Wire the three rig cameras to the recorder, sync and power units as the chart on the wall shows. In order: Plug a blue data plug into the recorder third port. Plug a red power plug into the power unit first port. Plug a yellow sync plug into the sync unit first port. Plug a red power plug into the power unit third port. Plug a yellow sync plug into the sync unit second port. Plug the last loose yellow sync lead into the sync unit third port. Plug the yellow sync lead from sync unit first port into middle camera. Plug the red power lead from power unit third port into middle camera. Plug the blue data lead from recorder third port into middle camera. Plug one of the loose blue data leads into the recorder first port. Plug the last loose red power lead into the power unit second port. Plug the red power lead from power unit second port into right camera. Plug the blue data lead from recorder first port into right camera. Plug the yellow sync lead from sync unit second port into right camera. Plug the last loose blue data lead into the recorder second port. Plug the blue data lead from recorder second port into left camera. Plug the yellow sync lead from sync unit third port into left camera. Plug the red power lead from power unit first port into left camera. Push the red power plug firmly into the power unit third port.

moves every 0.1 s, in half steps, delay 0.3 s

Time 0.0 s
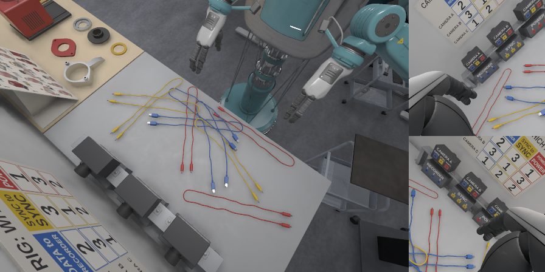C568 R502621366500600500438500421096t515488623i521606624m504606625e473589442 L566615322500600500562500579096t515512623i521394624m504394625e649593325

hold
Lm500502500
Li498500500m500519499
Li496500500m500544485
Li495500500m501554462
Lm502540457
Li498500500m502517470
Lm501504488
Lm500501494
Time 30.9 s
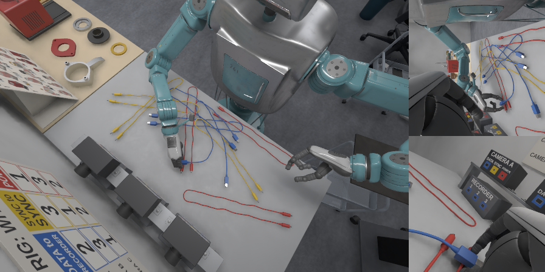C568 R478694298517594472500471404013t515527625i515567625m506543574e451669404 L566637277441572464551500414013t515473624i515433625m506456574e661606313

Rt500505500i501494500
Rt500505500i501494500
R500500500t500507498i501492498
Rt501516494i502483493m500500497
Rt502524490i504475489
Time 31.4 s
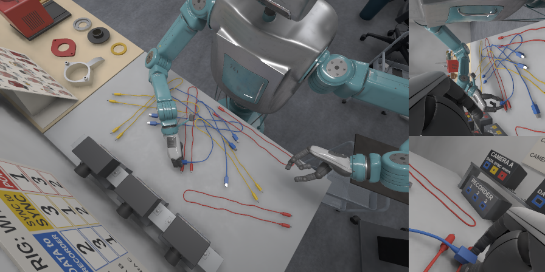C568 R478694298517594472500471404004t515533625i516561626m506543574e451669404 L566637277441572464551500414013t515473624i515433625m506456574e661606313

Rt503525490i505476489m500500497
Rt503525490i505475489m500500497
Ri504475489m500500497
Rm500500497
hold
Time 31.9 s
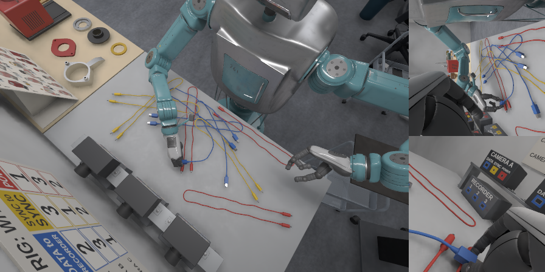C568 R478694298517594472500471404001t515535624i516559626m506544571e451669404 L566637277441572464551500414013t515473624i515433625m506456574e661606313

Rm500500497
hold
Rm500500497
hold
hold
R500496500m500501498
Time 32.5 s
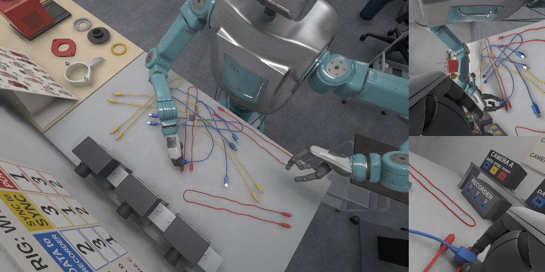C568 R478694298517594472500471404001t515535624i517559626m507544565e451669404 L566637277441572464551500414013t515473624i515433625m506456574e661606313

R500490500
R500482500
R500474500
R500466500
R501464498
R500478500
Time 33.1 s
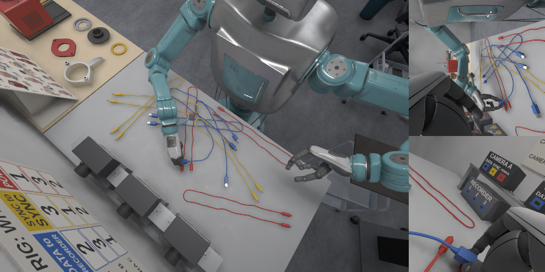C568 R478692298517594472500471404002t515535624i517559626m507545563e450668403 L566637277441572464551500414013t515473624i515433625m506456574e661606313

hold
R500498500
hold
R504496502t505530486i505470485 L496502500t500501500i500499500
R516480512t506538480i507463478 L477514507
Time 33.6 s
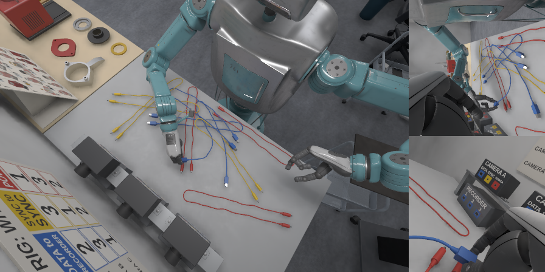C568 R478686298517594472500471404002t515535624i517559626m507545563e449666402 L566637277441572464551500414013t515473624i515433625m506456574e661606313

R532464522497500501500t506538479i507462477 L456530514
R550454526491496500500t506538479i508462477 L433546524
R565450522481492498500 L423552528501500503500
R579448515469488496500 L428548526508502506500
R589450504461484495500 L440540520516506512500
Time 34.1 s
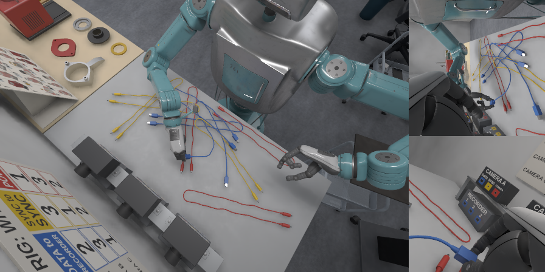C568 R483681301517594470500470405001t516536624i516559626m507545563e449667402 L559642279441572464552500414014t515474624i515433625m506456574e660607310

R592460488456480495500 L449536514527510522500
R582470477458482496500 L458532509535512525500
R550486479473490496500 L471522504528510520500
R518498486487496498500 L481512502516506514500
R502504487494496499500 L487508505511504510500
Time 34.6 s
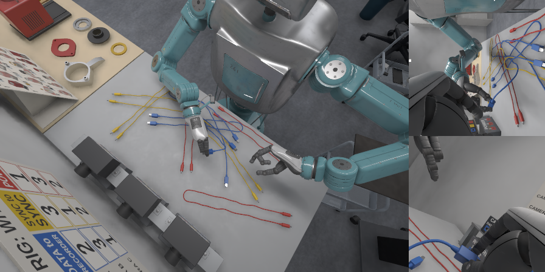C568 R503669302524582448510444418001t516536624i516559626m507545563e456673404 L543652285433570476547515413014t515474624i515433625m506456574e651614297

R499506488496498500500 L488510503511504510500
R499506488496498500500 L488510501511504510500
R501504489496498498500 L488510503512504508500
R499502488495498497500 L487508505510504507500
R499504488496498500500 L484510506510506507500e486532491
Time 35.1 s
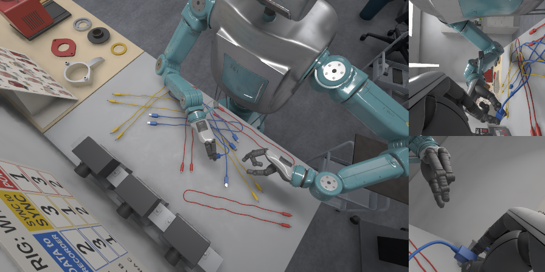C568 R509667297529573438513433427001t515536624i516559626m507545563e460676403 L537656286422562493538537415014t515474624i515433625m506456574e646619292

R498504490496498500500 L483512503515506511500e485554495
R499502493 L471522504526510519500e469592496
L459528507535512525500e451618501
L458530509533510524500e446612507
L465524508525508518500e454584509
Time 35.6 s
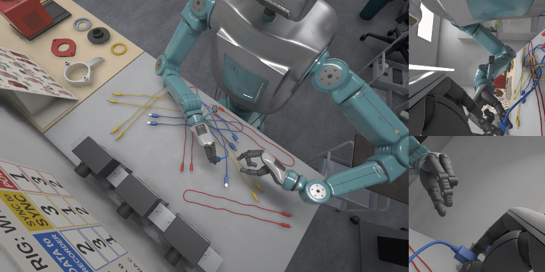C568 R509668294531570435514430430001t515536624i516559626m507545563e460676402 L533659288417555505529551419014t515474624i515433625m506456574e643627290

L480512506513504510500e471546506
hold
L500500500500500500500
hold
hold
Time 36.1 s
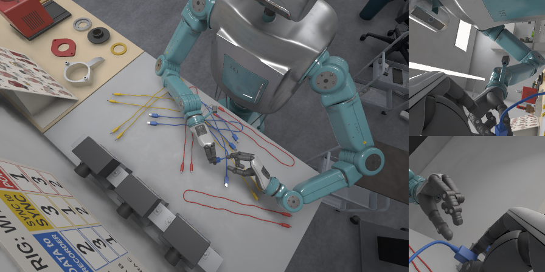C568 R509668294531570436514430430001t515536624i516559626m507545563e460676402 L524664290410538521514571431014t515474624i515433625m506456574e631650291

L480508504504502497500
L463516509505504494500e464534501
L457518511e460544505
L464516510e466540511
L474512508e476528509
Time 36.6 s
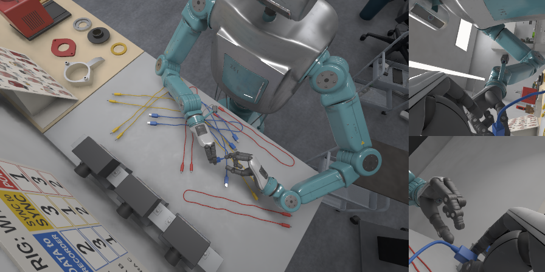C568 R510668294531570435514430430001t515536624i516559626m507545563e460676402 L521665291411539523514572432014t515474624i515433625m506456574e630652291

L482508505e483518508
hold
L497500501
hold
hold
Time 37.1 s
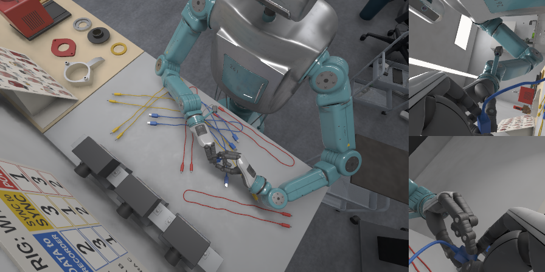C568 R509668294531570435514430430001t515536624i516559626m507545563e460676402 L514668293412540524514572432014t515474624i515433625m506456574e621660293

L500500500t500495500i500505500
hold
Li500505500
Lt500496500i500506500
Li500506500
Lt500496500i500501499
Lt500496500
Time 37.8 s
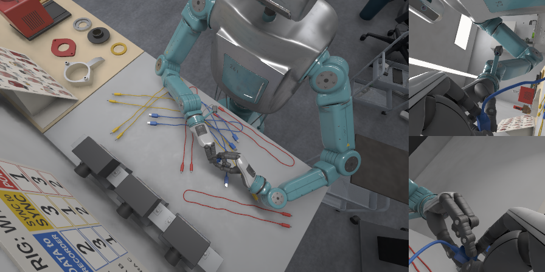C568 R509668294531570435514430430001t515536624i516559626m507545563e460676402 L514668293412540524514572432008t515470624i516437626m506456574e621661293

Lt501495499i502509498
Lt502484494i504522493m500500497
Lt503474488i506532486
Lt503471486i505533483m500500497
Lm500500497
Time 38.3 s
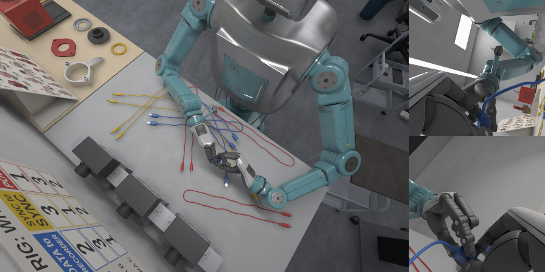C568 R509668294531570435514430430001t515536624i516559626m507545563e460676402 L514668293412540524514572432003t515466624i516439626m506456574e621661293

Li506531484m500500497e497508505
Lm500500497
Lm500500497
hold
Lt504472487m500500497e497510507
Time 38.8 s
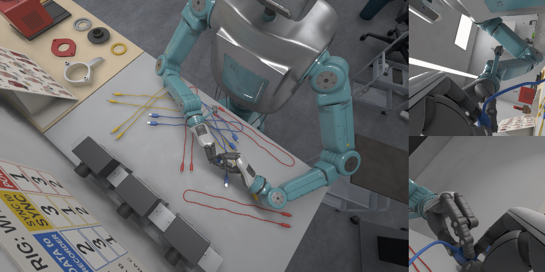C568 R510668294531570435514430430001t515536624i516559626m507545563e460676402 L514668293412540524514572432001t515465624i517442626m506456570e621661293

hold
Lm500500497
hold
hold
Rt503520492i504478491 Lt505466483i508537479m500499499
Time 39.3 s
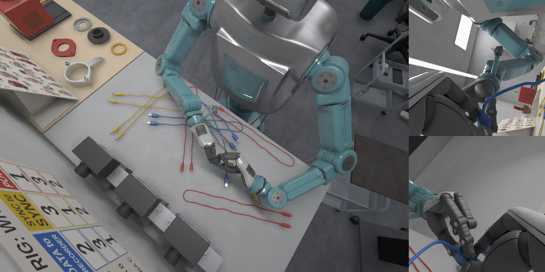C568 R509668294531570435514430430001t515536624i516559626m507545563e460676402 L514668293412540524514572432001t515465624i516442626m506456565e620663294

Rt501500500i500499500 Lt505465481i508538477
Rt500499500i500501500
Rt500499500i500501500
Rt500499499i500502499
Rt500498499i500502499
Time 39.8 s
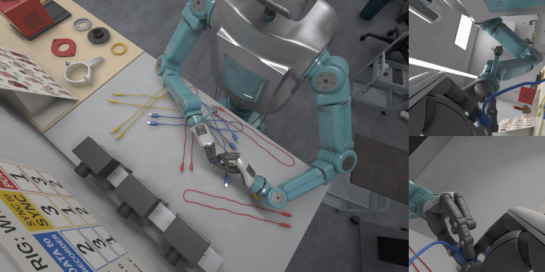C568 R510668294531570435514429431003t515534624i516560626m507545563e460676402 L514668293412540524514572432001t515465623i516442626m507455563e620663294

Rt500492499i499508499m500499504 L500500500
Rt500493500
Rt500496501i500503500m500498505
Rm500500506
R499498502
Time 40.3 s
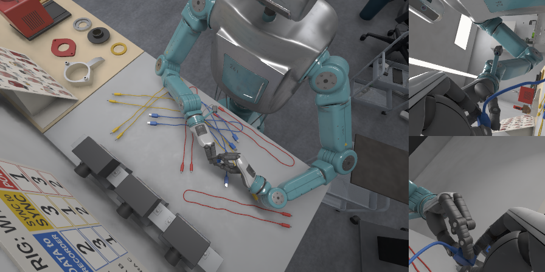C568 R509668294531570435514430430009t515530624i515564625m507544564e460676402 L514668293412540524514572432001t515465623i516442626m507455563e620663294

R495494506m500501504
R491486514
R485476522m500500502
R477468529500498504500m499500502 L500502491498498499500e495510506
R469464538500496509500 L498508477496496498500e488514507
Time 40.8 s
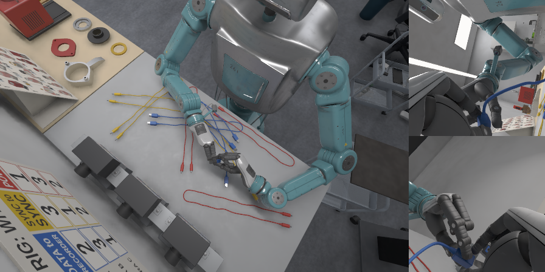C568 R509667294531570435514430430014t515526625i515567625m507544572e459675403 L514668293412540524514572432001t515465623i516442626m507455563e620663294

R458464547500492518500m500500501 L491518463490490493500e488508501
R449466551499484530500 L480524453480480486500
R440472556498478541500 L469528448471472482500
R431478560497476547500 L463534443465466477500
R423484565498474550500 L458540438459464474500
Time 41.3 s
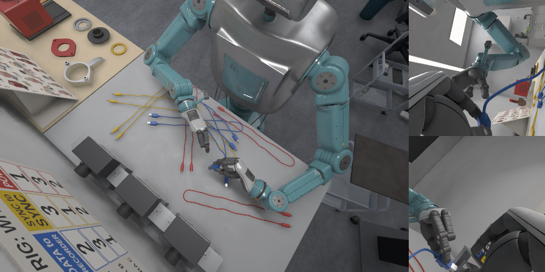C568 R500658305526573436524431431014t515526625i516567625m506543574e449669408 L512671287412545517521567429001t515465623i516442626m507455563e618665295

R418488565499474553500 L454542434457462473500
R415492562500476551500 L451542435459462474500e477464465
R416498560498476550500 L451540439461462475500e466464464
R417500558498474550500 L455536445465466477500
R416504560498474550500 L460530454467470480500
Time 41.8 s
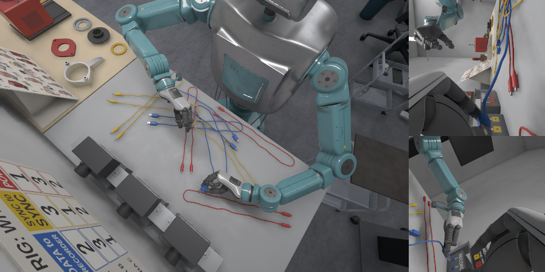C568 R480654321505579439566451443014t515526625i516567625m506543574e428638425 L502682269426561472556533424001t515465623i516442626m507455563e616660290

R420506557499474548500 L465526461476478486500
R427506552499476544500 L472522467486486491500
R435508544500482538500 L481514475494494495500
R442508539500490524500 L492506489
R455506530500494513500 L499502497
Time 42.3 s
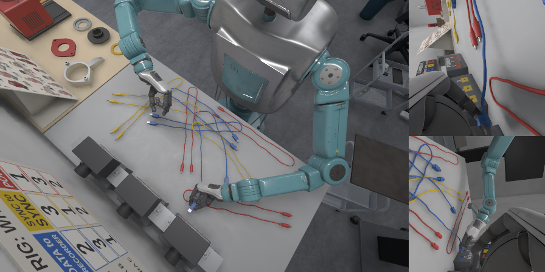C568 R460654335486576436590482459014t515526625i516567625m506543574e428624443 L492690256446560440576503435001t515465623i516442626m507455563e605656284

R477504516
hold
hold
hold
L497500496505504503500
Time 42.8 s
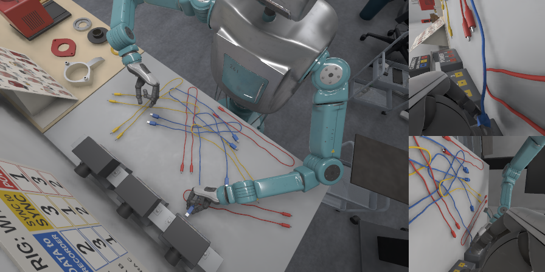C568 R446656344478572434595501468014t515526625i516567625m506543574e431621452 L490692253449559437578500437001t515465623i516442626m507455563e601657284

L497498492509508504500
L496498489507506503500
L495498491
L493498492498502499500t506465482i508538477
L493500492497502496500
hold
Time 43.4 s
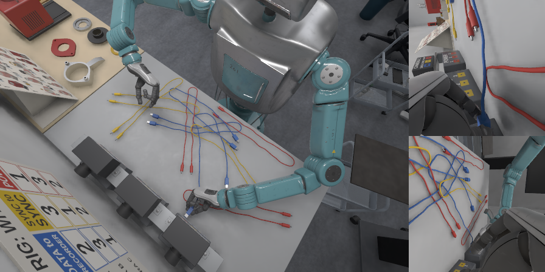C568 R446656344477572434595501468014t515526625i516567625m506543574e431621452 L489692251446561442576504435001t515465623i516442626m507455563e600655283

hold
hold
hold
hold
L497500492495506496500
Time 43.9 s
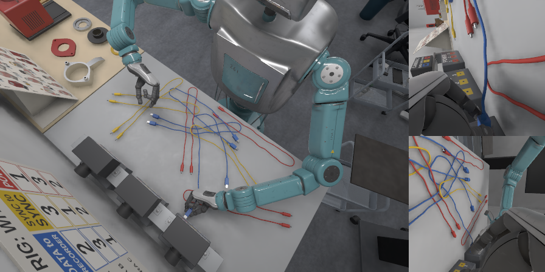C568 R446656344477572434595501468014t515526625i516567625m506543574e431621452 L488692250446561442575503434001t516465623i516442626m507455563e598655283

L494498488492510494500
L494498490495506496500
hold
hold
L496498489495502496500
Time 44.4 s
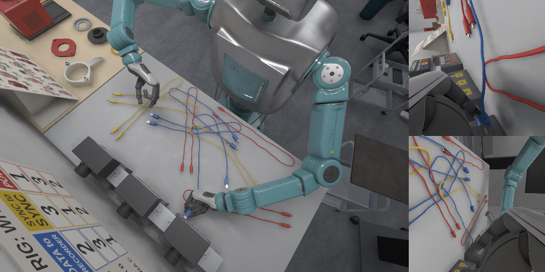C568 R446656344477572434595501468014t515526625i516567625m506543574e431621452 L488691250446561442572499431001t517465623i516442626m507455563e597654282

L493498486492506494500
L493498486
hold
hold
hold
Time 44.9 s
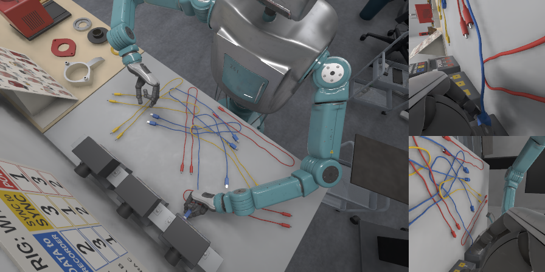C568 R447656344477572434595501468014t515526625i516567625m506543574e431621452 L487691249446561442570495429001t518465623i516442626m507455563e596653282

L493498488495500496500
L490498484493502492500t502465482
hold
R499500497
L493498486497498501500
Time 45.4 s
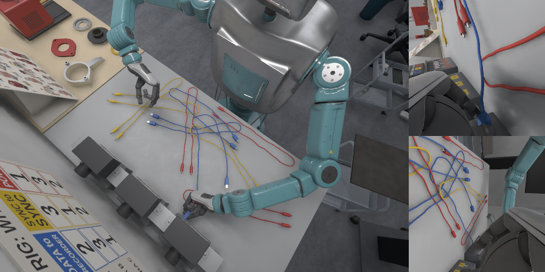C568 R447656344477572434595501468014t515526625i516567625m506543574e431621452 L487691248446561442569493428001t518465623i516442626m507455563e594652281

hold
hold
L495500491502494505500
L500500496506490510500t500466482i508539476
L500500500507488512500
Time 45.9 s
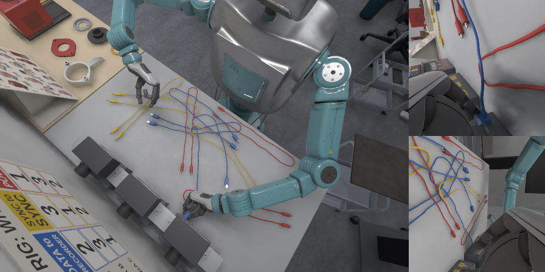C568 R447655344477572434595501468014t515526625i516567625m506543574e431621452 L487691248448562441568489428001t519465623i516442626m507455563e593652281

L501500503507488512500
L501498503
L501498503
hold
hold
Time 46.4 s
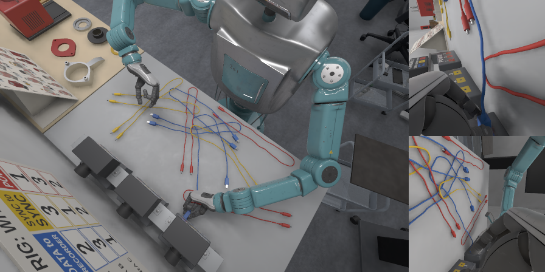C568 R446656344477572434595501468014t515526625i516567625m506543574e431621452 L487691249447561440574499433001t516465623i516442626m507455563e596654282

R485500513506500496500 Lt501481493i504521491
R468498525513500495500 Lt501500500i500501500
R453496533526500492500 L500498500t500501500i500499500
R444496538534500489500 Lt500501500i500498500
R441496541539500488500 Lt500501499
R440498542540502486500e488494470 L502496501t500502499i500498499
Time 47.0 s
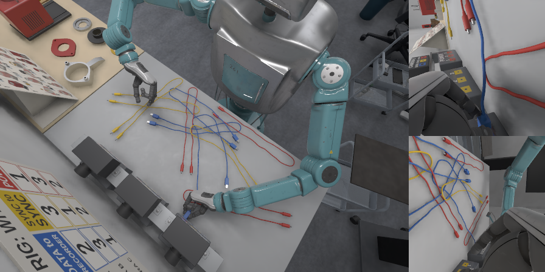C568 R443656347479575438595500468014t515526625i516567625m506543574e431621452 L487691249447561440575499433003t516466624i516442626m507455563e596654282

R446496539534502489500 L512482508t500505500i500494499m500501504
R456498532526500492500 L524468514500496500500i500495500e532482493
R475498519 L534462516500484500500t499502501m500501508
R490500506 L540462514500472500500m500500505
R497502501502500501500 L550464511500460500500m500499504
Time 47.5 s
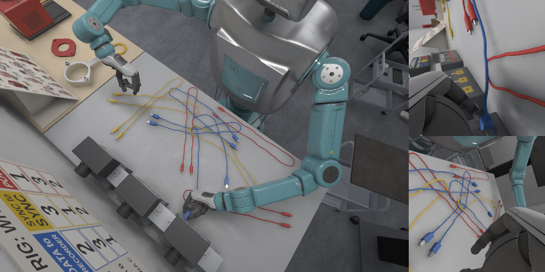C568 R429655358488593465595500468014t515526625i516567625m506543574e429620446 L488690249447561440575499433008t516470623i516438625m507455564e598654282

L562462505498448499500m500500502
L573466499498440499500i499501500m500500502
L582470495497438501500m500500502
L586476492496436500500
L587484490496436498500m500500502
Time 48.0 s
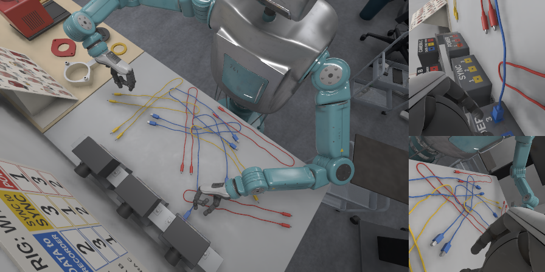C568 R425655361490595471595500468014t515526625i516567625m506543574e428620445 L501680252467560428590498457012t515472624i516434626m507456571e608655285

L586490487496436498500
L586496486496436498500
L586500486498436499500
L586506486498436499500
L586510486497436496500
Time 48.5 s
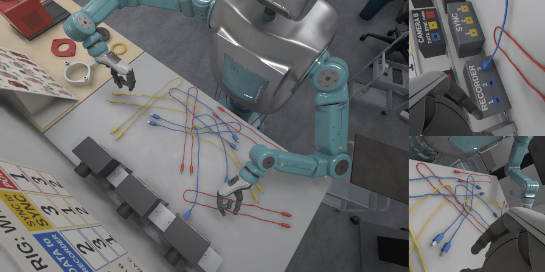C568 R425655361490595471595501468014t515526625i516567625m506543574e428619445 L525673250511558419599498513011t515472624i515435626m507456574e613662291

L586516486497438496500
L586522487499438497500
L586528487499438497500e495510506
L581534492499440497500e495508506
L573536495499444497500e492518516
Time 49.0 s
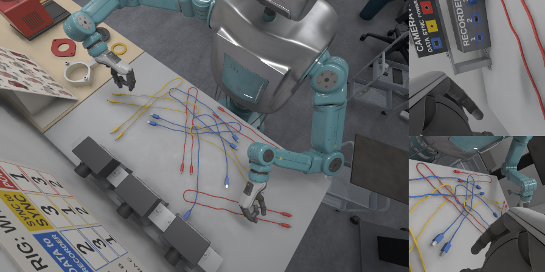C568 R425655361490595471595501468014t515526625i516567625m506543574e428619445 L550675246554556437576499565011t515472624i515435626m507456574e611667295

L560536500498454499500e483536536
L547538504498464499500e482544547
L540538510499480497500e496538547
L532536513501492498500e513528544
L520522509e511514527
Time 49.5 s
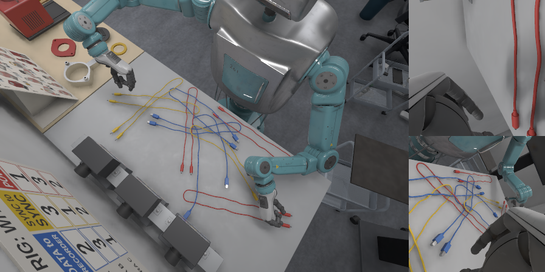C568 R425655361490595471595501468014t515526625i516567625m506543574e428620445 L570682246577555469538500593011t515472624i515435626m507456574e610672299

hold
hold
R501500498
L501502498
L510516494e502510514
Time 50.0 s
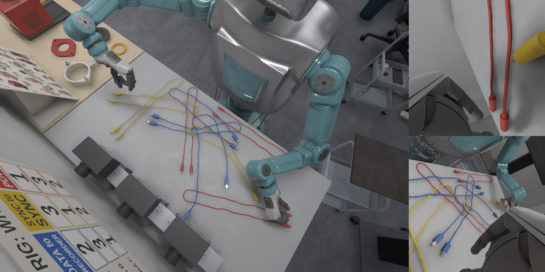C568 R425655361490595471595501468014t515526625i516567625m506543574e428619445 L578690248581555479525500597011t515472624i515435626m507456574e610678308

L516530490500496500500e498518528
L512534493e491520533
L505530498498496499500e485518531
L502524501e486516524
L500514500500500500500e490512517
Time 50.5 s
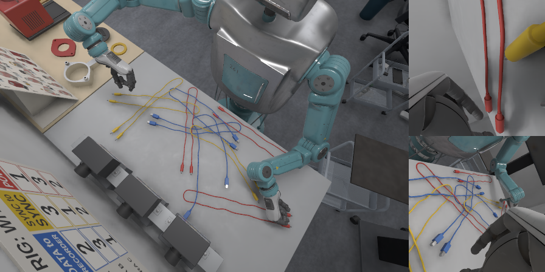C568 R425655361490595471595501468014t515526625i516567625m506543574e428620445 L580693247581555480524500597011t515472624i515435626m507456574e610680311

L500506500e495506511
hold
hold
Lt501500500
Lt501498501i500504500
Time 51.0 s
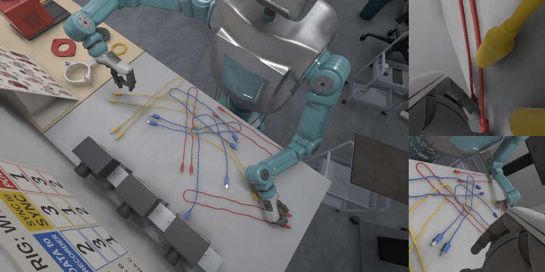C568 R425655361490595471595501468014t515526625i516567625m506543574e428620445 L581698247582555481522500598011t514472624i515435626m507456574e607683316

R500500500 Lt501496500i501506500
Lt501495500i501507500
Lt501494500i501508500
Lt501495500i501509499
Lt500495500i501510499
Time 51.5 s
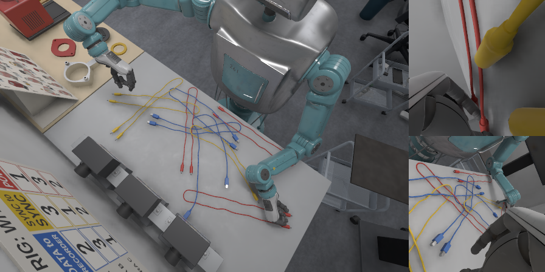C568 R425655361490595471595501468014t515526625i516567625m506543574e428620445 L581698247582554481522501597010t514471625i515435626m507456574e607683317

Lt500498500i501507499
Lt501490496i502514495m500500499
Lt503480492i504521490m500500497
Lt504472488i505525487
Lt504473489m500500497
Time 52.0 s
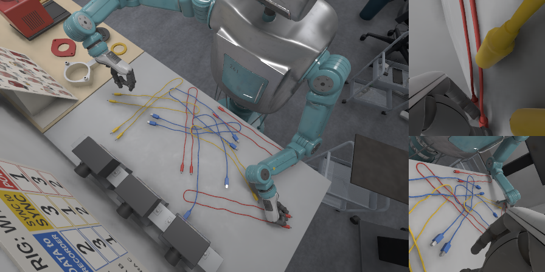C568 R425655361490595471595501468014t515526625i516567625m506543574e428620445 L581698247582554481522501597002t514466625i516442627m507456574e607683317

Lt503473490i505527488m500500497
Lm500500497
L500504500t504475490m500500497
hold
Li505528487m500500497
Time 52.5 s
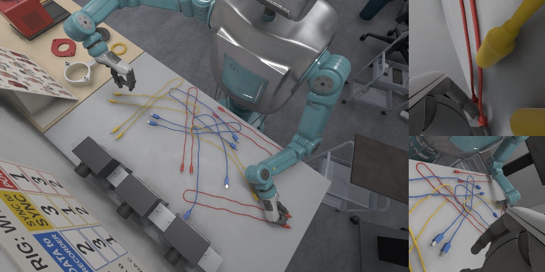C568 R425655361490595471595501468014t515526625i516567625m506543574e428620445 L581697247582554481522501597000t514465624i516443626m507456570e607683317

hold
Lm500500497
L500504500
L500500500
L500496500t504474489m500499498e492504507
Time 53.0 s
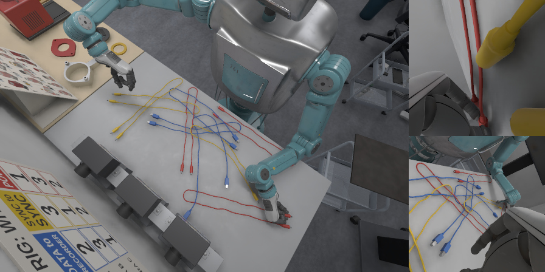C568 R425655361490595471595501468014t515526625i516567625m506543574e428620445 L581697247582554481522501598000t514465624i516444626m507456566e607683316

L500486500e487506509
L500474500t504481493i503521491e486506507
L500466500t503488496i502515495e482504505
L500464500t503487496e479506508
L500476500e484504506
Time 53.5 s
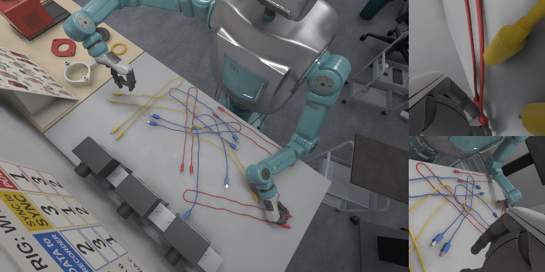C568 R425655361490595471595501468014t515526625i516567625m506543574e428620445 L581695247582555481522500597000t514465624i517443627m507455563e606684318

L500490500
hold
hold
L486492496500506500500t503484495i502517494e485502504
L472484493500514500500t503482494i502519493e476506509
